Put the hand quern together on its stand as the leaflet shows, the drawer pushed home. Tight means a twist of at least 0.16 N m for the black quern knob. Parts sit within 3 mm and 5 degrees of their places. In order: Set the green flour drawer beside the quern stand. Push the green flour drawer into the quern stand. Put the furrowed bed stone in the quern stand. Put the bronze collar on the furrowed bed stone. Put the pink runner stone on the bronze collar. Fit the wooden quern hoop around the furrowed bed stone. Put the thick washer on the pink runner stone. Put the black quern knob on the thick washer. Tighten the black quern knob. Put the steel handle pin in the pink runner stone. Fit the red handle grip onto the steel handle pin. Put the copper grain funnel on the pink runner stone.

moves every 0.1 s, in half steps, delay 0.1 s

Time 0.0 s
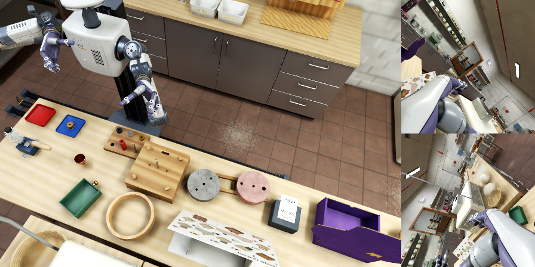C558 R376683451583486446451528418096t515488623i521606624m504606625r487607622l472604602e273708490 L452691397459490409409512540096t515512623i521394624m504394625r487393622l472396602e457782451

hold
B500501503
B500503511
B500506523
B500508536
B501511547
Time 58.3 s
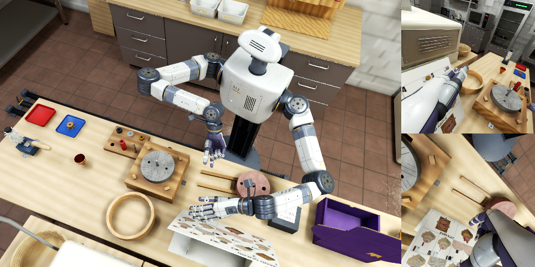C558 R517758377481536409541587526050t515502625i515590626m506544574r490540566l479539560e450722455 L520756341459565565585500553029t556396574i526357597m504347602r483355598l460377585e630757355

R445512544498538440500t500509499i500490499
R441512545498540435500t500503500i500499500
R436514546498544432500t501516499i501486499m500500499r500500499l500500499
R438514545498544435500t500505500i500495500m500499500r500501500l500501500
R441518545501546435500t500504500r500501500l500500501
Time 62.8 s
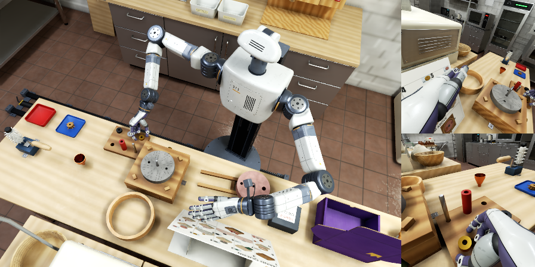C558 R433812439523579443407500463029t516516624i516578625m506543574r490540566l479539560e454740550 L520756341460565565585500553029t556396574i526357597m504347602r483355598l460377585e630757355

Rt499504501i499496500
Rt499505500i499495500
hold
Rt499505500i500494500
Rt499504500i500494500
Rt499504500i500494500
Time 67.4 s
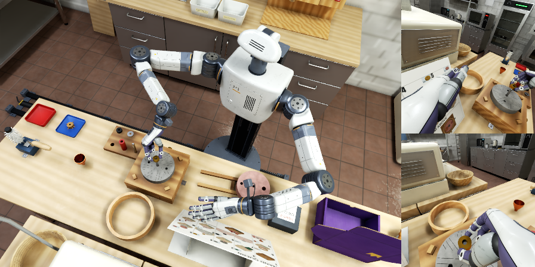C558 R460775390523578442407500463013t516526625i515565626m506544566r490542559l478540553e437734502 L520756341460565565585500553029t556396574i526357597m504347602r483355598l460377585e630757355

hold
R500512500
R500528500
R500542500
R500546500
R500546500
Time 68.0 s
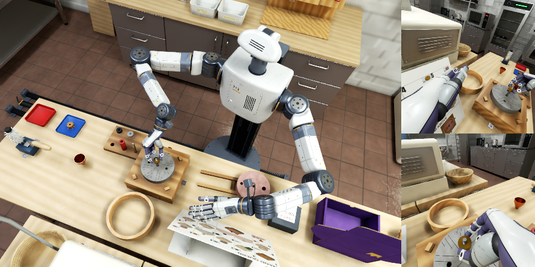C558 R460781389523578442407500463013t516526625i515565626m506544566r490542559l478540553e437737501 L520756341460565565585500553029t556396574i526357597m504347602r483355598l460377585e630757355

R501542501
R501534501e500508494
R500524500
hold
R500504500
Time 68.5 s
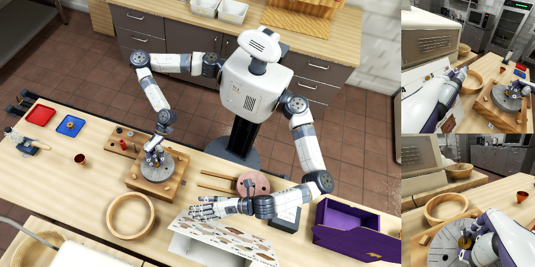C558 R460789389523578442407499463013t516526625i515565626m506544566r490542559l478540553e437739500 L520756341460565565585500553029t556396574i526357597m504347602r483355598l460377585e630757355

R501500501
hold
Rt500505499i501495499
Rt500502500i500498500
R499498501t500499500i500501500
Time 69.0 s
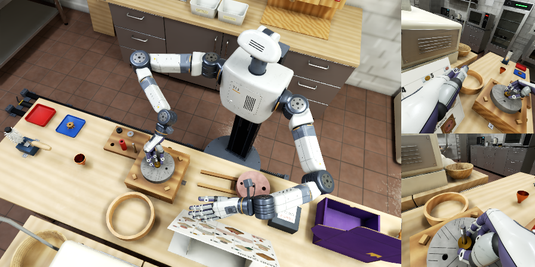C558 R460789390523578442407500463013t516526625i515565626m506544566r490542559l478540553e437739500 L520756341460565565585500553029t556396574i526357597m504347602r483355598l460377585e630757355

R499496501t500497500i500503500
R500494503t500495500i500505500
R498486504t500491500i500509500m500500502r500500502l500499502
R497474508t500495500r500500503l501499504
R495450512i500504499m500500505r500500504
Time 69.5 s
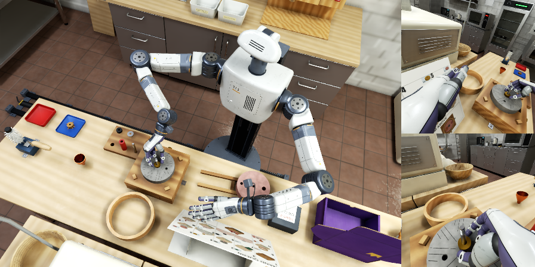C558 R460787390523578442407500463024t515519625i515573626m506544567r490541560l478540555e437738502 L520756341460565565585500553029t556396574i526357597m504347602r483355598l460377585e630757355

R493432517m500500505l501500504
R493434517m500499505r500500502l500500502
R495450512r500500502l500500502
R497474505
Rr500499501
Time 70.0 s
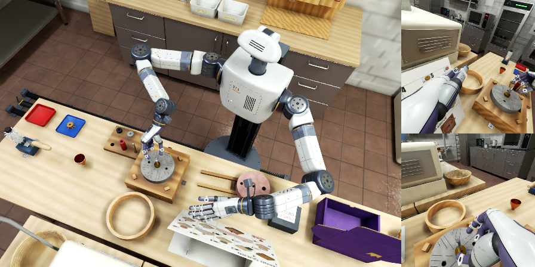C558 R459773394522578442407499463026t515518625i515575625m506543574r490541564l479539559e437734507 L520756341460565565585500553029t556396574i526357597m504347602r483355598l460377585e630757355

R500500500r500499501
hold
E501500
E514500
E533500
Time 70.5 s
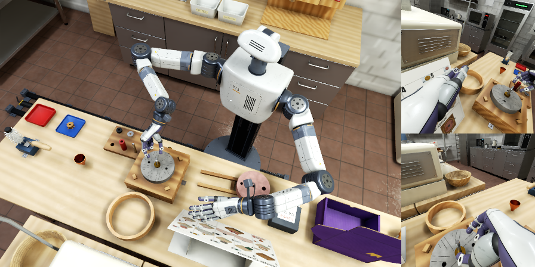C558 R459773394523578442407500463026t515518625i515575625m506543574r490540566l479539560e437734507 L520756341460565565585500553029t556396574i526357597m504347602r483355598l460377585e630757355

E546500
E540500
hold
hold
hold
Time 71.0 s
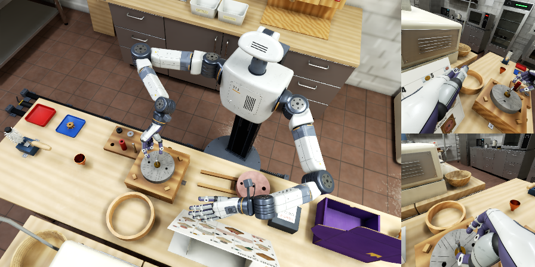C558 R459773394523578442407500463026t515518625i515575625m506543574r490540566l479539560e437734507 L520756341460565565585500553029t556396574i526357597m504347602r483355598l460377585e630757355

hold
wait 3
Rt509505500i500508500m500500504r500500501
Rt535522495i502524498m499505524r500499512l500500502
Rt550543481i505550486m497542550r497516542l498504524
Rt542559464i508555475m497596533r493563551l489533544
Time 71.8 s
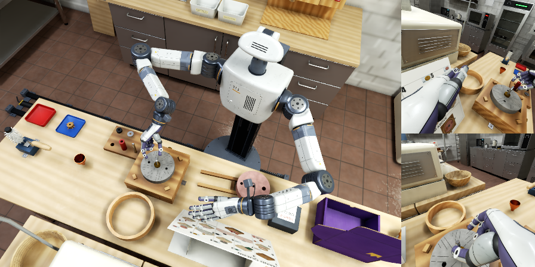C558 R459773394523578442407500463023t550538620i517602623m505550603r490540583l477538566e437734507 L520756341460565565585500553029t556396574i526357597m504347602r483355598l460377585e630757355

Rt508564455i508537480m496601502r493597523l485571531
Rt488546466i507515489m502566478r494586490l485577501
Rt489522482i504508492r499545478l488550482
Rt495507494i502505495m502507493
Rt497503498i501504495r501504495l498506494
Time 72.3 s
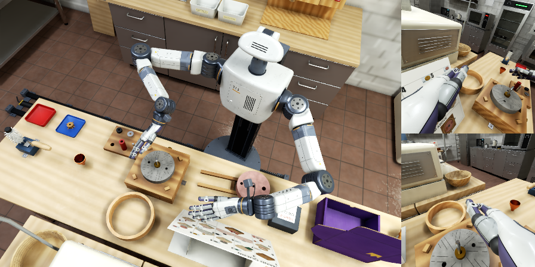C558 R459773394523578442407500463030t560602574i526643598m504652604r482643600l461621587e437734507 L520756341460565565585500553029t556396574i526357597m504347602r483355598l460377585e630757355

R508500498502492503500t496503499l499502498e501490497 L503502501
R521498496506482510500t496501501 L505502501502500499500
R541498491510466520500t498500501i500499500 L511504503505498497500
R558500488515454528500i500499500 L516506504506498494500
R572502487517442536500i500503496 L520508506506498494500
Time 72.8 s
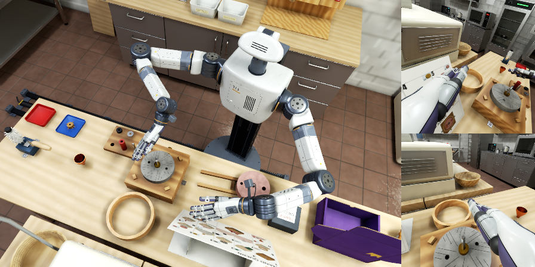C558 R466773393523585453418491444027t555604574i526639602m504654602r483644598l460623585e437732504 L522757341460564566584497554029t556396574i526357597m504347602r483355598l460377585e632757355

R578500486519436540500 L525510506508498493500
R582500485519432542500e505466446 L529512508509498492500
R581500486516434542500e508458444 L531512509511498491500
R582500488514434543500e510460440 L536514509510498489500
R579500487513436544500e514462435 L537514510512498488500
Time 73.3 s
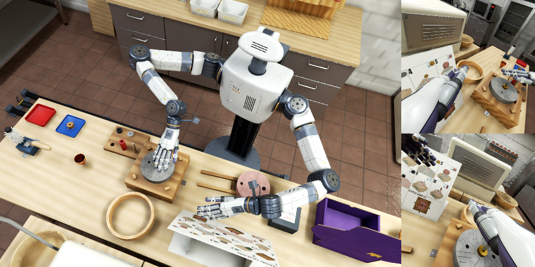C558 R486774390509597477468481407028t555604574i526641601m504654602r483644598l460623585e438724491 L530760344464561570583487555029t556396574i526357597m504347602r483355598l460377585e638757356

R573502489511440540500i500499500 L537514510512498488500
R565502491507448535500i501503496 L537516510513496490500
R548502494507460526500 L538514509511496491500
R533500496503472520500 L538514512512498488500
R524500497502478515500 L537514510512498488500
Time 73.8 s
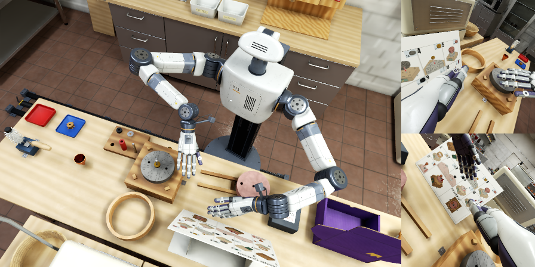C558 R500774388489598484513485402028t555604574i527641601m504654602r483644598l460623585e442717478 L540763347467557575579473555029t556396574i526357597m504347602r483355598l460377585e645756359

R524502497502478515500i500503496 L535516511512498488500
R539502495502468522500i500499500 L535516511513498490500
R555502495503454531500i500503496e528466453 L538516509513496490500
R569502493503444540500 L538514509512496488500
R573504493504438545500 L538514509512498488500
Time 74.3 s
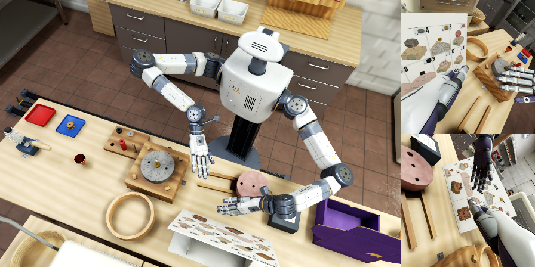C558 R510774387472594479547494412028t555604574i526640601m504654602r483644598l460623585e448710468 L549767350470552580574460554029t556396574i526357597m504347602r483355598l460377585e652755362

R577506495503436547500 L537516510512498488500
R574506495501436548500 L537516510513498490500
R572506496501436548500i500499500e566452439 L537514510511498491500
R571504497500436547500i500503496e570452446 L538514512510498489500
R571504497499434548500e574454448 L540516511512496488500
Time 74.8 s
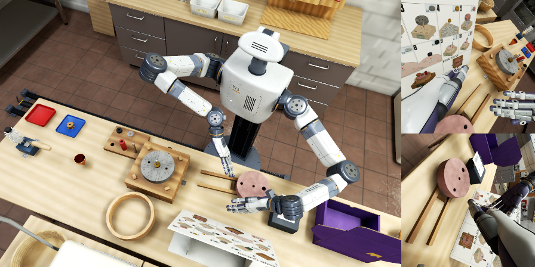C558 R528775385453578458584525451027t555604574i526639602m504654602r483644598l460623585e463698451 L559770353473546585569448550029t556396574i526357597m504347602r483355598l460377585e659754365

R568506496499434548500e576460452 L537516510512496488500
R568506496499436548500e579464457 L537516510512498488500
R568506496499436548500i500499500e584466461 L538516512512498488500
R565504496498436546500i501503497e584468468 L537514510513498490500
R565506496497434549500e576480468 L538514512513496490500
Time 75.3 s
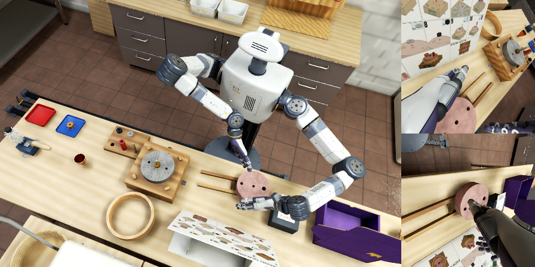C558 R546776383456556430579561499027t555604574i526639602m504654602r483644598l460623585e484689440 L568774356475539589562436546029t556396574i526357597m504347602r483355598l460377585e665752369

R563506497497436549500e551518457 L537514510510496489500
R562506495498436550500i500500499e528554446 L534514510510498489500
R560506494500436549500i500500499e517574443 L527512507509498492500
R559504492500436549500i500500499e521578445 L525512506509498492500
R557502494499440548500i500503496e525574452 L523510507508498493500
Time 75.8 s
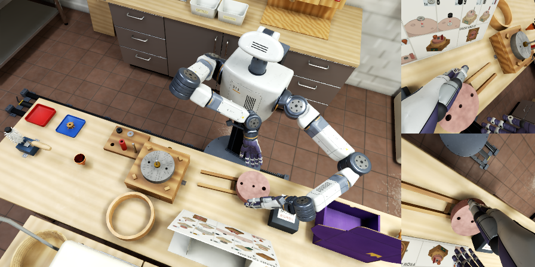C558 R562777381481541411536587533028t555604574i527640601m504654602r483644598l460623585e493701428 L577777358475533591555427541029t556396574i526357597m504347602r483355598l460377585e670750372

R555502495498446543500e526570458 L520508506506500494500
R542502496499458533500e522556470 L515506505504500495500
R527500495499470522500e512542481 L508504502
R512500497498484513500e507528489 L504502502502500499500
Re504510495
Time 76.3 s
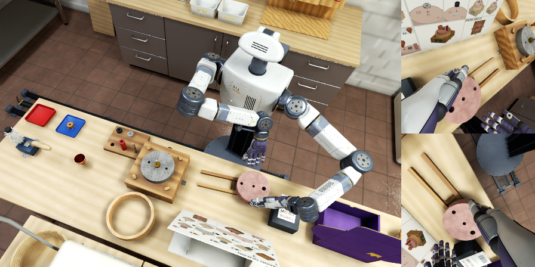C558 R573777380502538408500592538028t555604574i526640601m504654602r483644598l460623585e498714420 L580779359476531592552424539029t556396574i526357597m504347602r483355598l460377585e672749374

hold
R500500500500500500500
hold
R500502500 L499502498
R500514500e497522495 L500514500501500497500
R501530497e495550489 L498530501500500493500
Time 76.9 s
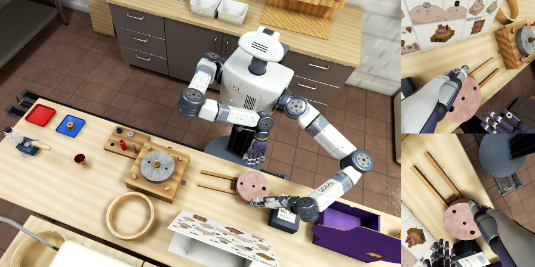C558 R573777380502538407499593538028t555604574i526640601m504654602r483644598l460623585e498715420 L580779359476531592552424539029t556396574i526357597m504347602r483355598l460377585e672750374

R500548496e489578486 L499548503499500491500
R500560496502498499500e490592487 L497558502501500490500
R499554494e489580493 L498552508501498490500
R500536488e493556497 L498534513500498493500
R500516481e499540498 L501516521
